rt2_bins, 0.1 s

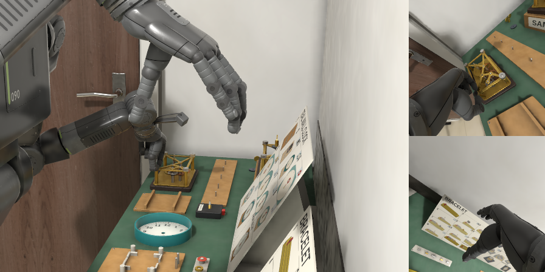R 429 -372 434, 0 0 -100, 100 0 0, 96, tips 15 -12 123, 21 106 124, 4 106 125, -13 107 122, -28 104 102. L 218 484 54, 0 0 -100, -4 -100 0, 6, tips 18 -31 106, 18 -61 108, 7 -44 74, -10 -40 66, -21 -39 60. Base. Camera 540 -1077 621, -12 95 -28, 99 13 2

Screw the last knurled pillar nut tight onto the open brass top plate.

0 128 128 128 128 128 128 0 128 128 128 128 128 128 128 128 128 128 128 128 128 128 128 127 128 129 128 128 128 236 128 128 128 128 128 128 128 128 128 128 128 128 128 128 128 128 128 128
